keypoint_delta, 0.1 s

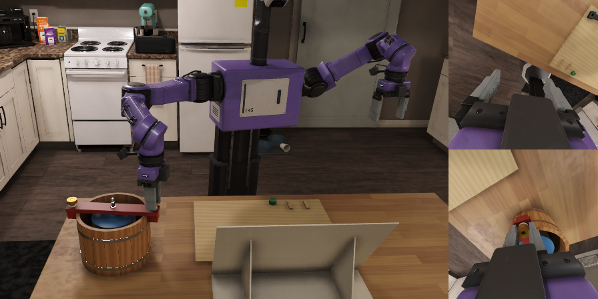R -179 631 1021, 0 100 0, -19 0 -98, 25. L 563 476 1355, 0 100 0, -94 0 -34, 94. Base. Camera 1695, 1 41 91, 100 -3 0

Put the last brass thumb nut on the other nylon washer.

R499501499522500484481500519 L499500499
